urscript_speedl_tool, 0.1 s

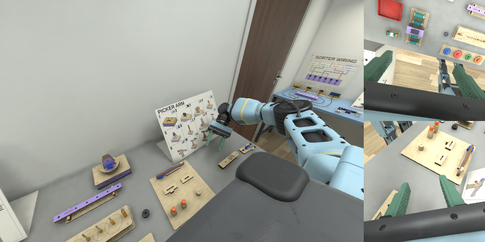R 155 476 458, -41 58 -71, -91 -29 29, 54. L -517 162 -65, 0 100 0, 80 0 60, 110. Base. Head -37 35. Camera 579, 0 57 82, 100 0 0

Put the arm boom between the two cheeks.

speedl(in_tool([-0.095, -0.213, -0.118, -0.57, 0.04, 1.05]), a=5) # right
rq_move(131) # right
speedl(in_tool([0.000, 0.000, 0.000, 0.00, 0.00, 0.00]), a=5) # left
rq_move(0) # left
set_base([0.000, 0.000, 0.00])
set_head([0.00, 0.00])
